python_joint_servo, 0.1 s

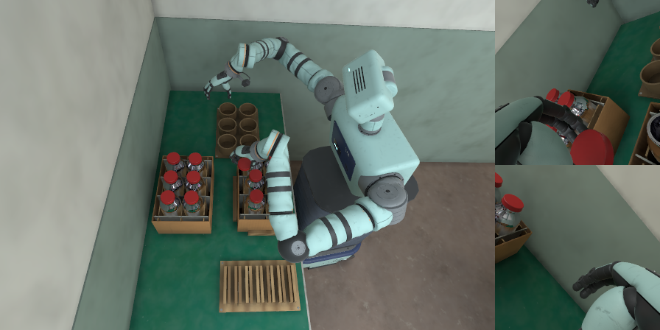R joints 60 83 -17 117 107 -111 88, 522 -329 292, 0 0 -100, 99 -14 0, 68, tips 13 -1 105, 20 79 106, 6 79 106. L joints 89 34 -46 115 96 -116 92, 481 -31 255, 1 0 -100, -83 56 -1, 40, tips 14 -8 105, 22 -61 105, 6 -61 105. Torso joints 156. Base. Camera 622 491 1086, -16 -52 -84, -98 20 6
right.servo_j([1.044, 1.454, -0.302, 2.050, 1.864, -1.944, 1.538])
right.gripper.move(0.068)
right.move_thumb(0.013, -0.001, 0.105)
right.move_index(0.020, 0.079, 0.106)
right.move_middle(0.006, 0.079, 0.106)
left.servo_j([1.546, 0.596, -0.809, 1.999, 1.674, -2.018, 1.603])
left.gripper.move(0.040)
left.move_thumb(0.014, -0.008, 0.105)
left.move_index(0.022, -0.061, 0.105)
left.move_middle(0.006, -0.061, 0.105)
torso.move(0.156)
base.move(0.000, 0.000, 0.000)

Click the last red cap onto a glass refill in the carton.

right.gripper.move(0.067)
right.move_thumb(0.014, -0.001, 0.104)
left.servo_j([1.597, 0.517, -0.863, 2.027, 1.682, -2.034, 1.693])
left.gripper.move(0.025)
left.move_thumb(0.019, -0.053, 0.089)
left.move_index(0.018, -0.038, 0.097)
left.move_middle(0.005, -0.039, 0.096)
